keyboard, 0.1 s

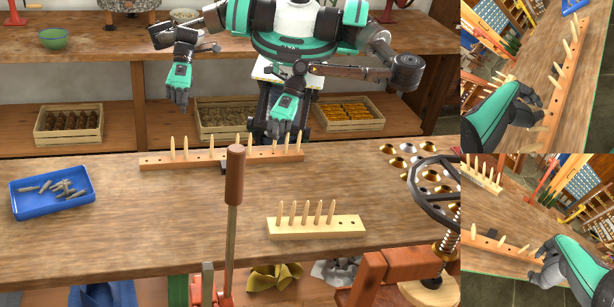R -105 733 1244, 0 100 0, -10 0 -99, 19, tips 15 23 125, 15 70 125, 6 44 74, -10 41 66, -21 39 59. L 194 805 1221, 2 100 4, 50 -5 87, 4, tips 16 -39 124, 22 -58 122, 4 -58 122, -10 -40 66, -22 -39 60. Base. Camera 913, 3 59 81, 100 -6 0

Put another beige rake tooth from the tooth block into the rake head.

R> x1 L> f2 w1 x4
